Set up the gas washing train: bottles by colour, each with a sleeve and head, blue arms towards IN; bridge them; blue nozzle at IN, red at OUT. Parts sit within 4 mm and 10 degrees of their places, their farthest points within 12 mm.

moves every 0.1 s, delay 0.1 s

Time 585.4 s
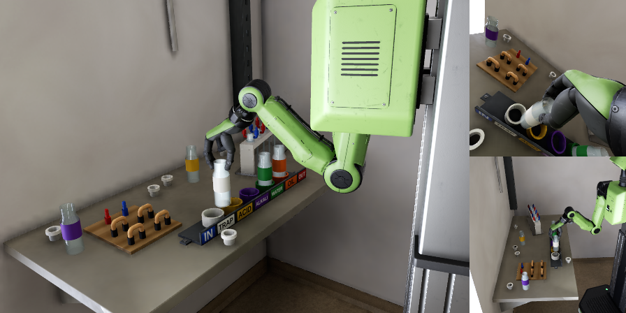C519 R485599514500600500416500554028t515526624i524569625m506569625r490543556e562595488

B500500518
R501499500
hold
R501500500
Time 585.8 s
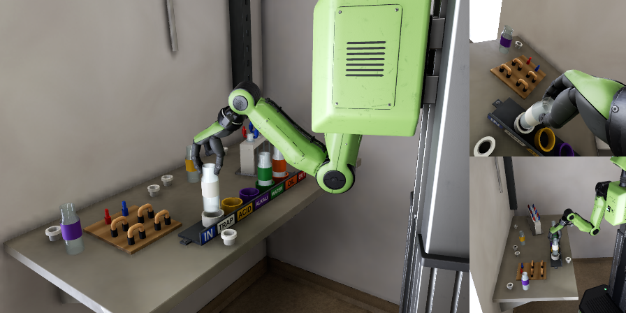C519 R479599508500600500413500548028t515526624i524569625m506569625r490543556e558595488

hold
hold
hold
R500508500
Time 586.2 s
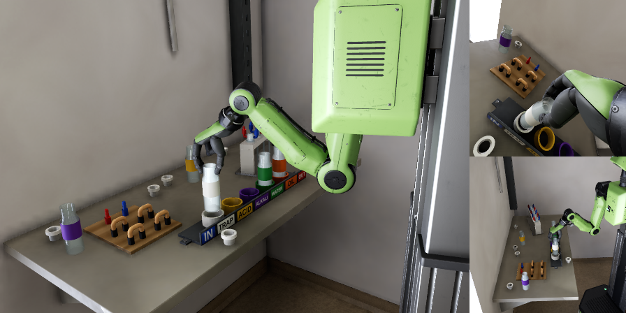C519 R480599508500600500413500549028t515526624i524569625m506569625r490543556e558595488

R500516501499501501500
R501519501
R500517500
R500517500500499500500
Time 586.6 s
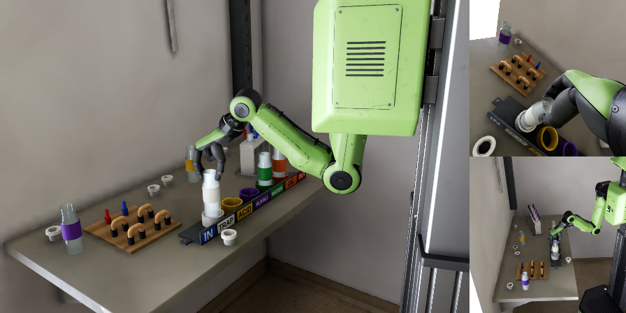C519 R480605509499600499413499550028t515526624i524569625m506569625r490543556e563596487

R500515500
R500510500
hold
hold
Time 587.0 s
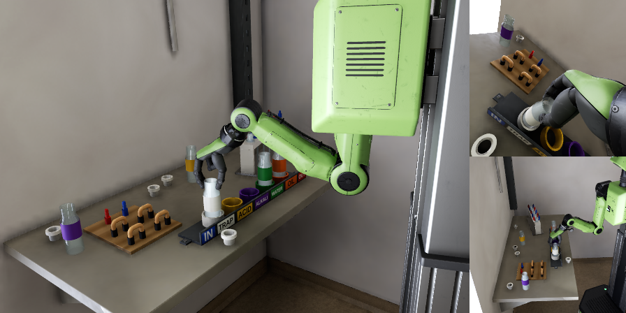C519 R480610509499600499413499549028t515526624i524569625m506569625r490543556e565596486

R500501500t501516496i499491498m500492498
R500500500t500505499i499497499m500497499
Rt500499500i500501500m500501500
Rt500498500i500502500m500502500
